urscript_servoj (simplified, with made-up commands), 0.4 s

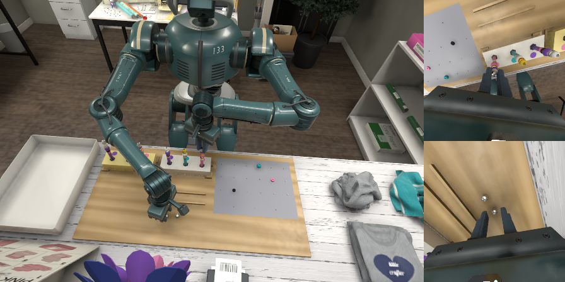R joints 78 14 -91 60 -98 81 -28, 563 -80 841, 0 0 -100, 97 -25 0, 28. L joints 87 22 -85 113 -91 94 62, 360 27 965, 0 -1 -100, -48 -88 1, 13. Torso joints 391. Base. Camera 886 74 1647, -64 -2 -77, -6 100 3
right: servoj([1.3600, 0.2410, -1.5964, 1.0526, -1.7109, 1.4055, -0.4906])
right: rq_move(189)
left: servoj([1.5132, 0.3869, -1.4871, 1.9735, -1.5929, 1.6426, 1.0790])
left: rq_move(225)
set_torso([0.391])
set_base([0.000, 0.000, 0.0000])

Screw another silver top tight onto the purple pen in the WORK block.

right: servoj([1.3334, 0.2290, -1.6063, 1.0250, -1.7241, 1.3768, -0.5014])
left: servoj([1.5222, 0.3857, -1.5060, 1.9699, -1.5883, 1.6278, 0.1877])
left: rq_move(236)
